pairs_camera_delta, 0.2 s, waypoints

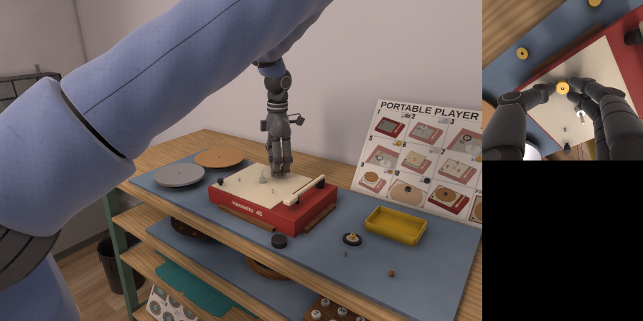R 109 21 1024, 3 92 38, 22 37 -90, 20, tips 0 -23 176, 15 20 177, -15 19 177. Base. Camera 506, -3 -92 -39

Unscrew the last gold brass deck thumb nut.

position x=+0 y=+0 z=+0 rotation rx=+0.6 ry=+23.4 rz=+9.8 grip=+1 thumb thumb_x=+0 thumb_y=+1 thumb_z=+0 index index_x=+0 index_y=+1 index_z=+0 middle middle_x=+0 middle_y=+2 middle_z=+0 | base forward=+0 left=+0 turn_left=+0.0
